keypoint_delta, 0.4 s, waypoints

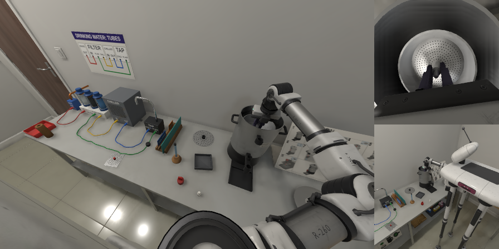R 375 453 488, 8 98 20, 93 0 -35, 19. Base. Camera 714, 0 68 74, 100 0 0

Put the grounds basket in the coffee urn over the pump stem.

R500500500477500508523500491 B500500500
